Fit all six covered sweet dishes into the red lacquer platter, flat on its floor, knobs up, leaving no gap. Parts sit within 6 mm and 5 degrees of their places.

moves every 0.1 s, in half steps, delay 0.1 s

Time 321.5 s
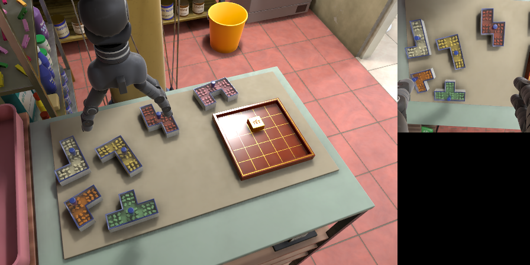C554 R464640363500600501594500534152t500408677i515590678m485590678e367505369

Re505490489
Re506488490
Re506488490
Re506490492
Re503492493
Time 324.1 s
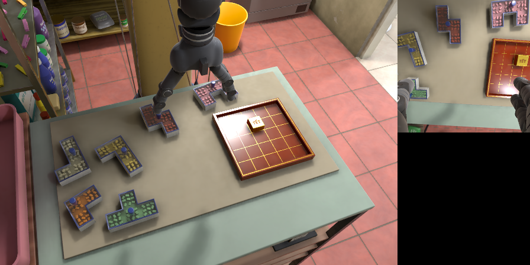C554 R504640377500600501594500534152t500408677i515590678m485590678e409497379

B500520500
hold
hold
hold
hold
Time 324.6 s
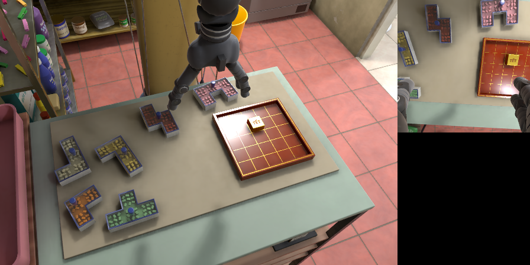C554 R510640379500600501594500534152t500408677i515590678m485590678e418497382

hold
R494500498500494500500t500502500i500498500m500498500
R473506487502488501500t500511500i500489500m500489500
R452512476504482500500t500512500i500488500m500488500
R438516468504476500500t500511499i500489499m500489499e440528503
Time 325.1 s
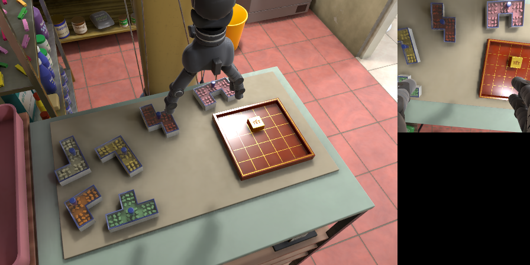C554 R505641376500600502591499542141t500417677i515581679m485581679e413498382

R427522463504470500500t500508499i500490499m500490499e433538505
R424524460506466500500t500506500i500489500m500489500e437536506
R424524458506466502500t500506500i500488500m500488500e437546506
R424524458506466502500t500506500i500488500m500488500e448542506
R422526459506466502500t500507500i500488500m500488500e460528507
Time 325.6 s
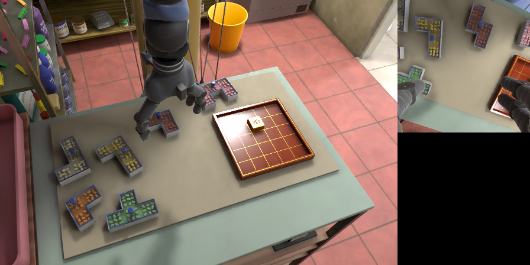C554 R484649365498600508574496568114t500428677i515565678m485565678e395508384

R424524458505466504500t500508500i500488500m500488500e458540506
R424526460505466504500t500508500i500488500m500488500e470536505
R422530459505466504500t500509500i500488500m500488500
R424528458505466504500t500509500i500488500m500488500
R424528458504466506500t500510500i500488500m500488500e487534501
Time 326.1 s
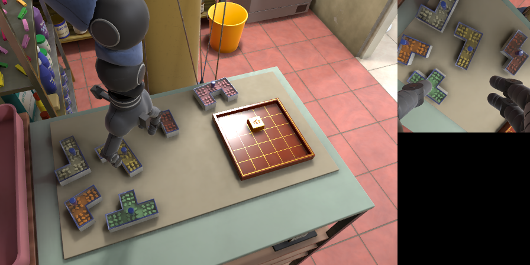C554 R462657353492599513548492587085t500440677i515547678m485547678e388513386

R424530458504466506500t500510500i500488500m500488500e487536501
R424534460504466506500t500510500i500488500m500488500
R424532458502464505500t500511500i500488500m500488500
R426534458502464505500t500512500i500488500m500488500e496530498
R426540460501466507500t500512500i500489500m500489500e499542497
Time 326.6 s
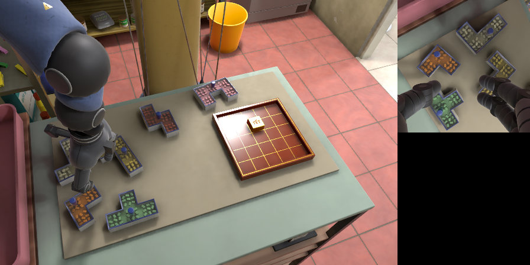C554 R441667340484598513517489598052t500456677i515530678m485530678e385520386

R427544461501468507500t500512500i500495500m500495500e506540496
R442542467502472505500t500512500i500496500m500496500e509538495
R456536475500478504500t500512500e501546498
R473526487498486504500t500502499i500497499m500497499
R486516496t500507498i500492498m500492498
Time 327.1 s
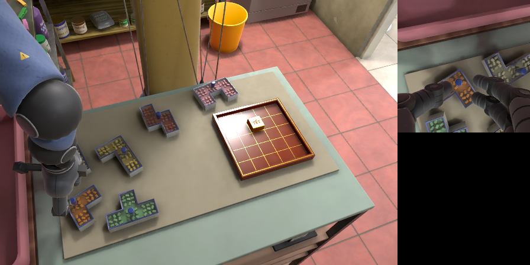C554 R426677332478597512496487599029t500472677i515523678m485523678e385528386

R496504498497498501500t500502500i500499500m500499500
Rt500509498i500496499m500496499
Rt500500501i500504501m500504501
Rt500501501i500503501m500503501
R501496503
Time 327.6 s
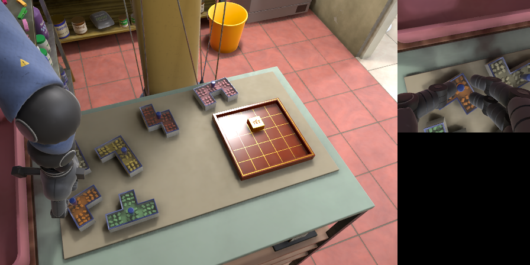C554 R425679331477597510494488599023t500476676i515521678m485521678e385530386

hold
R502494505
R504492506
hold
hold
hold
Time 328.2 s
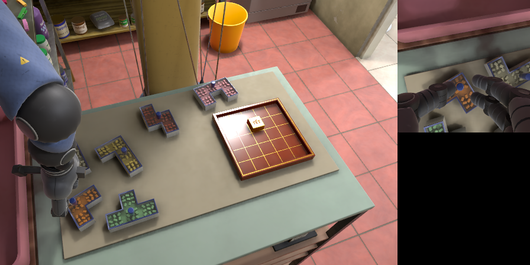C554 R425678332477597510494488599024t500476677i515522678m485522678e384530386

R498506499
R495518496
R497528497
R500534500
R499530502
R500522504
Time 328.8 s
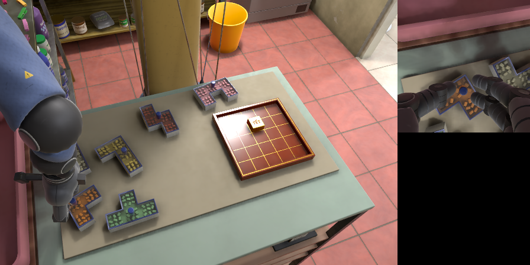C554 R424685331477597511494488599024t500476677i515522678m485522678e386534386

R500514504
R500506504
R501500503
hold
hold
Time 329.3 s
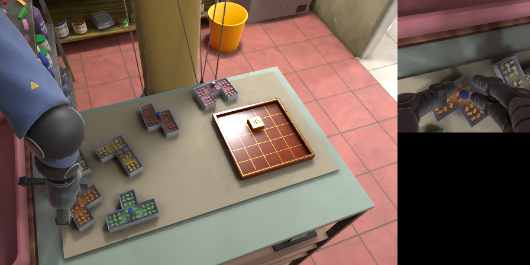C554 R424689331477597510494488599024t500476677i515522678m485522678e387537385

Rt500504500m500494501
Rt500516496m500487495
Rt500517495m500487495
Rt500516494m500487495
Rt500516494m500487495
Rt500516494
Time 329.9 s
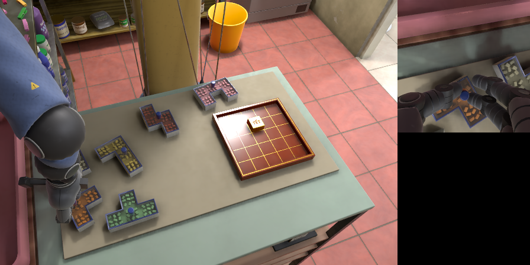C554 R424689331477597510494488599010t500487675i515522678m485516677e387537385

Rm500486494
hold
Rt500513494
Rt500512494
hold
R501496503
R501494503
R501478503
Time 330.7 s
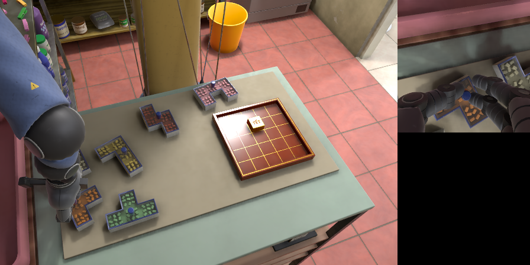C554 R424689331477597510494488599008t500490675i515522678m485518677e387537385

R505460504
R522446516500508500500
R543442533500516500500
R568450546500524500500
R585464555500530500500
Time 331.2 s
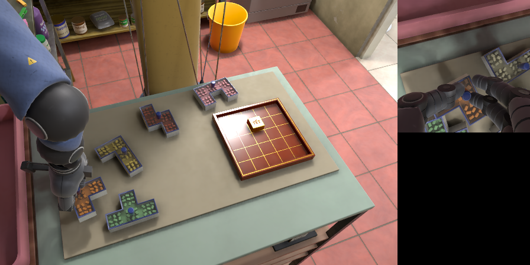C554 R430678335478597511502489599008t500490675i515522678m485518677e385532386

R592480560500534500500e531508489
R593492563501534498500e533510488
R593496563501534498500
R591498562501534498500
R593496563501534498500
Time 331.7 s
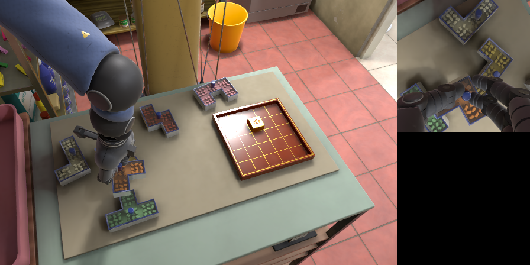C554 R458675352484597517536490593008t500490675i515522678m485518677e392534384

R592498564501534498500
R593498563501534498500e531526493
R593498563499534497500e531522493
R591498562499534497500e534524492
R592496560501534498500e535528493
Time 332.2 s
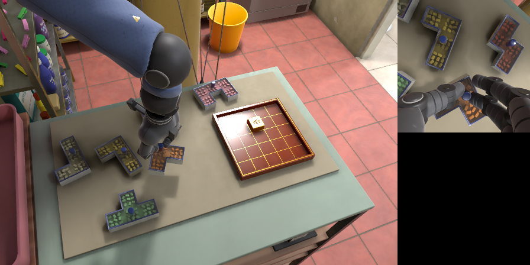C554 R483675369491597521563490577003t500493673i515522678m485515676e401540381

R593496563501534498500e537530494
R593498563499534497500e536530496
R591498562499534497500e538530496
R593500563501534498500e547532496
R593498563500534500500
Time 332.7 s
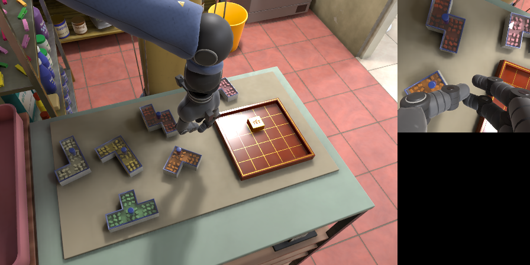C554 R506675384498598522583490555000t500498671i515522678m485509673e410546380

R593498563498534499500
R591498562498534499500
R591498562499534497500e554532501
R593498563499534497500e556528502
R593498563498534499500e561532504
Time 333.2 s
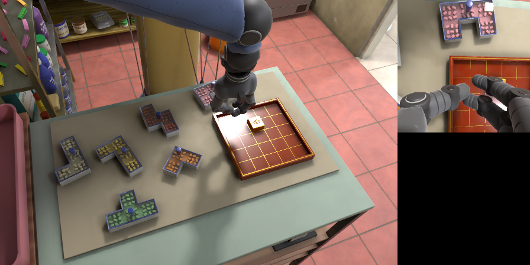C554 R534675402505598520597490523000t500498671i515522678m485509673e429555380

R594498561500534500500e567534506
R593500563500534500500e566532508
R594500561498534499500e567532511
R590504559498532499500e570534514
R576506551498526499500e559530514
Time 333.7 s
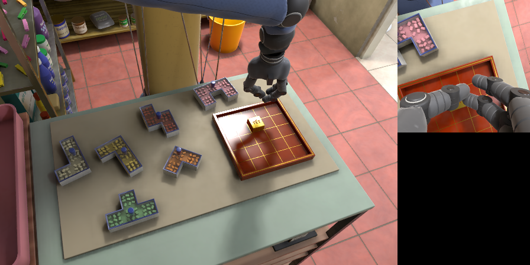C554 R559676417510598517599491492000t500498671i515522678m485509673e449564382

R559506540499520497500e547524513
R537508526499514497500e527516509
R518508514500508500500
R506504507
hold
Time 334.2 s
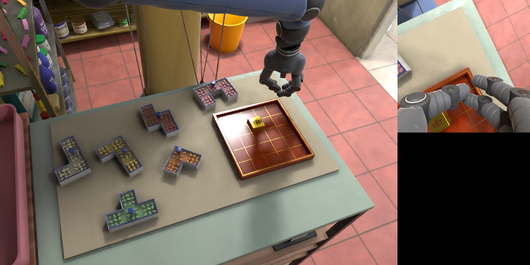C554 R568678423512598515598491480000t500498671i515522678m485509673e457567384

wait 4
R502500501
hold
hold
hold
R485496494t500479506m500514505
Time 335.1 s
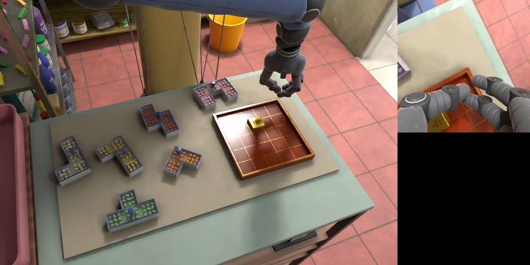C554 R569679423512598515598491480000t500498671i515522678m485509673e457568385

R470496483501498498500
R451496471503498497500t500480505
R436498461503496497500
R424498453503496497500m500502500
R418498448506496496500e405488493
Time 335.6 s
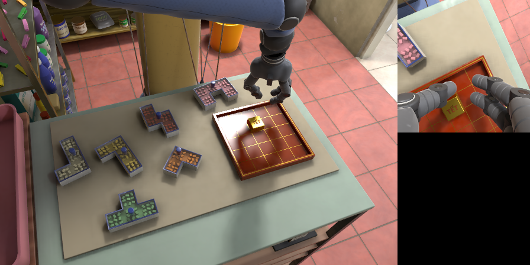C554 R556678415514598517598489482023t500476677i515522678m485522678e445567383

R414498447506496496500e402484496
R414496447505496498500e407486500
R416496446505496498500e410486504
R415498445505496498500e413486507
R412498446505496498500e414484510
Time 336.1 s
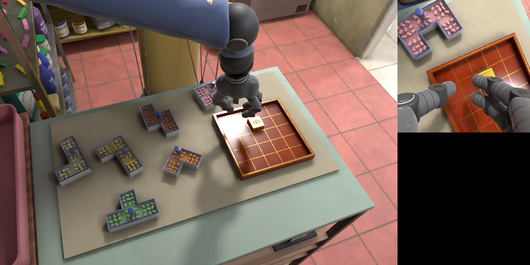C554 R533678400517596523598486485024t500476677i515522678m485522678e419563382

R414498447503494497500
R416498448503494497500
R416498446505496498500
R415500445505496498500e437488515
R416502448505496498500e444484514
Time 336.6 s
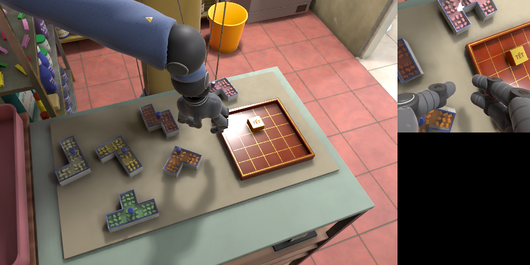C554 R509678385519594528598484489024t500476677i515522678m485522678e397559386

R424506453505496498500e456488512
R438506461e468494510
R457508473502498501500e479498509
R478506486e495500502
R493504497
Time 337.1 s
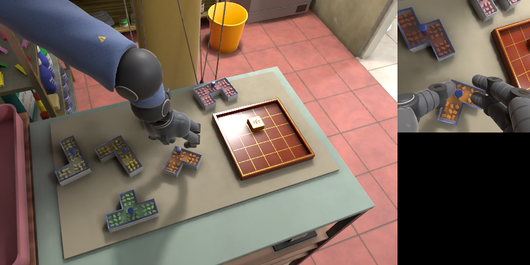C554 R492680374520593532598482491024t500476677i515522678m485522678e385556389

hold
R501496503
hold
hold
hold
R502510501
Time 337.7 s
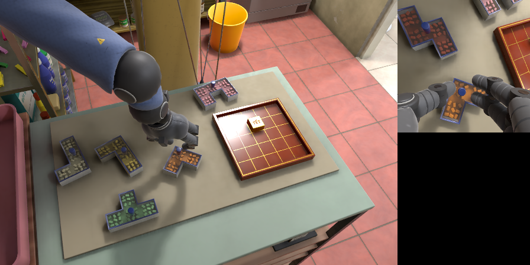C554 R491681374519593532598483491024t500476677i515522678m485522678e385556389

R502522501
R502530501
R501530503
R500522504
R501512503
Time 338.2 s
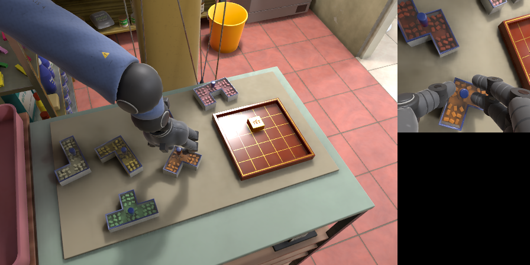C554 R491688374519593532598483491024t500476677i515522678m485522678e387560389

hold
hold
hold
Rt500515496m500487495
hold
Rt500515496m500487495
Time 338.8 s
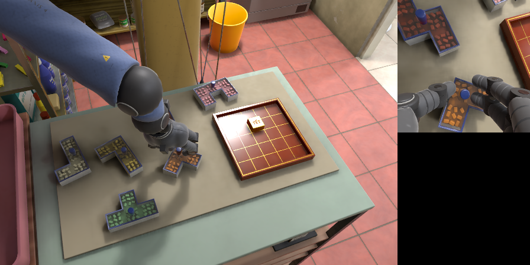C554 R491689373519593532598483491021t500478676i515522678m485521677e387561389

Rt500514496m500487495
Rm500487494
hold
Rm500486494
hold
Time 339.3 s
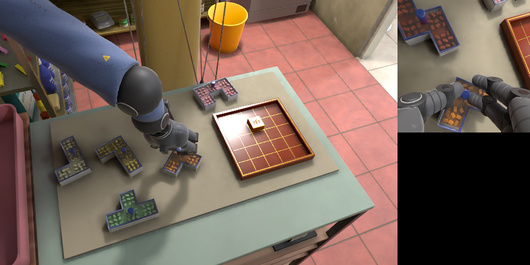C554 R491689373519593532598483491009t500488675i515522678m485517676e387561389

hold
R501480503
R503462503
R518448514498506499500
R540442528500512500500e499484497
R562450543500518500500e511492494
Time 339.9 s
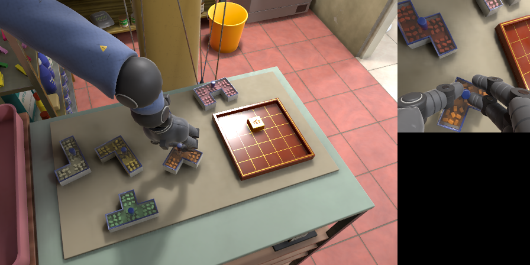C554 R493683374520593531598483490009t500488675i515522678m485517676e385559389

R581464551500522500500e519508495
R587480556500526500500e528522494
R586488558498526499500e533524494
R586494560498526499500e536530496
R588496558498526499500e545534495
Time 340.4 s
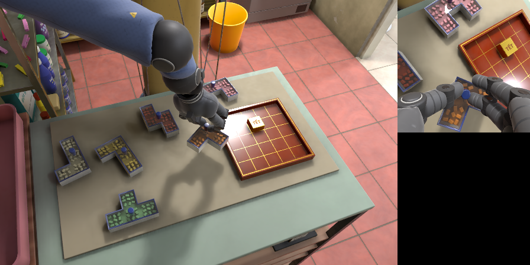C554 R513675387525593525594483469009t500488675i515522678m485517676e391560387

R588498558500526500500e550534495
R588498558500528500500e554530494
R588496558498528499500e559528494
R588498558498526499500e564532496
R588498558498526499500e568532498
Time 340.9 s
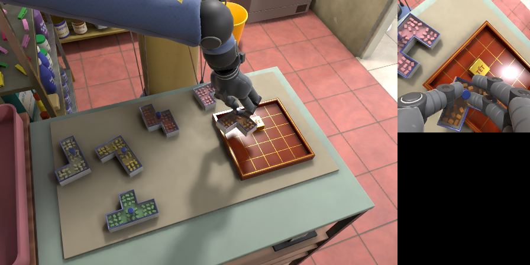C554 R537675402530594517583483447009t500488675i515522678m485517676e407568385

R588498558498526499500e576530499
R588500558498526499500e582530502
R586504558498526499500e585530505
R571506547498522499500
R553506535500516500500
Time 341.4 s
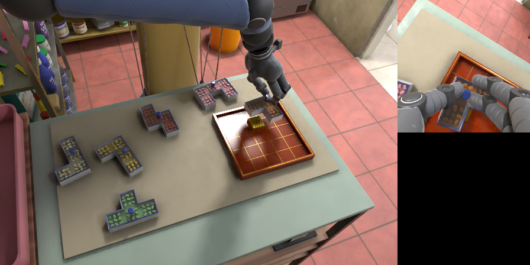C554 R561676417533594509567483428009t500488675i515522678m485517676e430576385

R532506522500510500500
R516506513
hold
R501500503
R501498503
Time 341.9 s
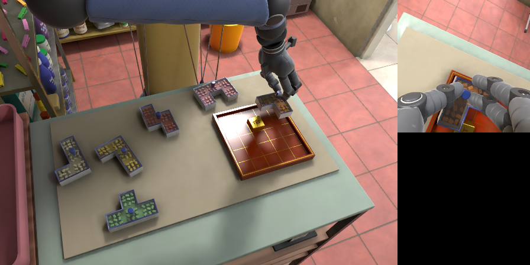C554 R569678422534594506561483423009t500488675i515522678m485517676e438580387

hold
R501498503
R501506503
R501516503498498499500
R501518503
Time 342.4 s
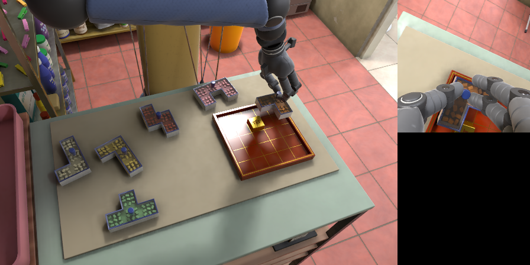C554 R570680422534594506562482423009t500488675i515522678m485517676e438582387

R501516503
R501516503
R501518503
R501516503
R501514503500502500500e499502502
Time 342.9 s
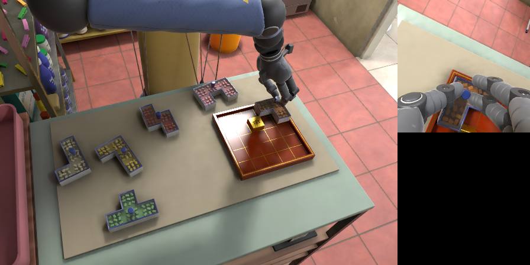C554 R570685422534594506562482423009t500488675i515522678m485517676e438585389

R501510503
R501506503
R499502502
hold
hold
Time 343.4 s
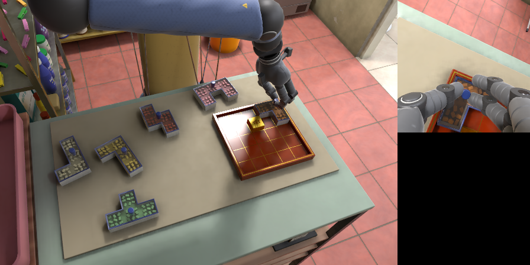C554 R570687422534594505561482423009t500488675i515522678m485517676e438585389

hold
R501500503t500505498m500492497
R501502503t500499500m500499500
Rt500498500i500502500m500501500
R501500503t500497500i500503500m500502500
R501484503t500497500i500504500m500503500
R500462504i500501500
R491444507499496502500i500498500
R475440513499492502500t500494501m500501501
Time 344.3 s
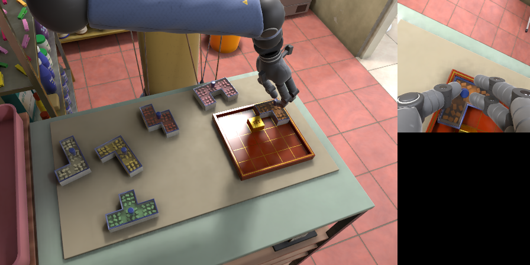C554 R569684422534594505561482423016t500484675i515525678m485520676e438584388

R449452524500484504500t500493501e465464485
R423470533500476506500m500501502e449468487
R411486537500472506500t500496500e440476492
R406492539500472506500t500498500m500501501
R406498539500472506500
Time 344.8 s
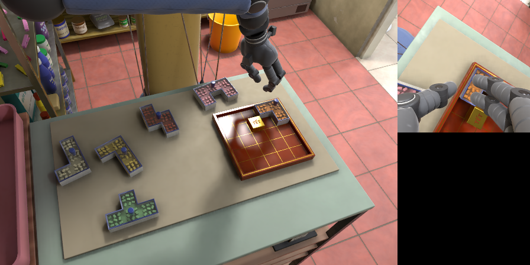C554 R553673428530595510574483434023t500477676i515523678m485522678e427575385

R408502540500472506500
R410508540499472508500
R410514538499472508500e444492505
R422520532500476506500e449496507
R437524526500480504500e458500508
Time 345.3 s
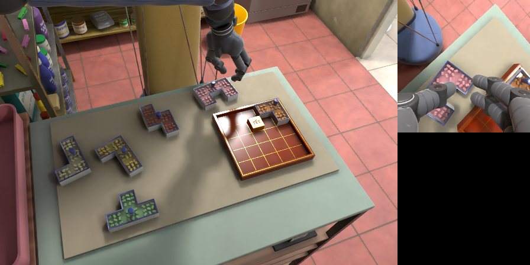C554 R528675439522596515589486456024t500476676i515523678m485522678e411573386

R462526519498488504500e473510508
R483520510499494502500e486510507
R495510507
hold
hold
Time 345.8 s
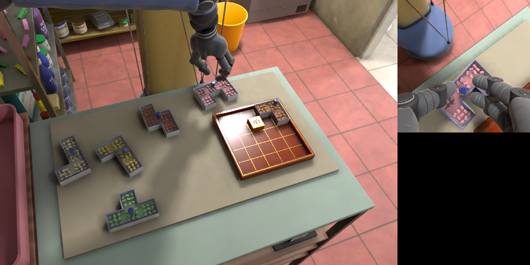C554 R518680442519597516593488465024t500476676i515523678m485522678e406574388

R502512501
R503524499
R503532499
R502532501
R501524503
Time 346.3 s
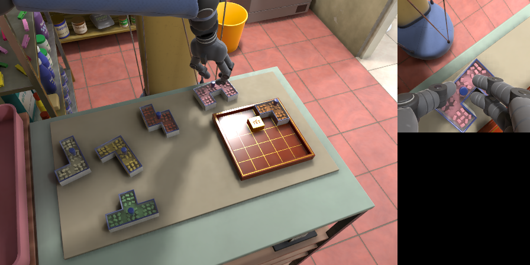C554 R518685442518597517593488465024t500476676i515523678m485522678e405577389

R501514503
hold
hold
R501498503
hold
Rt500508501m500494501
